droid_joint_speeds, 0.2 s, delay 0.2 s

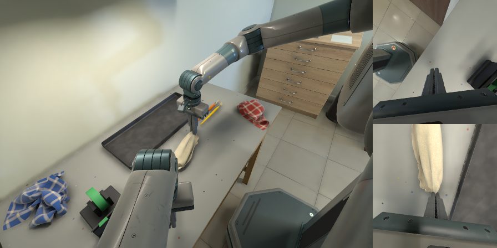R joints 68 6 -96 85 -113 82 -10, 552 60 795, 1 -4 -100, 100 3 1, 3. L joints 47 81 -78 130 64 -71 8, 361 429 844, 0 0 -100, 71 70 0, 3. Torso joints 774. Base. Camera 194 531 1378, 48 -56 -67, -79 -61 -5

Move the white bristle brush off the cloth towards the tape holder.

[0.00, 0.00, 0.00, 0.00, 0.00, 0.00, 0.00, 1.00, -0.07, -0.03, 0.03, 0.07, -0.07, -0.03, 0.74, 1.00, 0.000, 0.000, 0.000, 0.00]
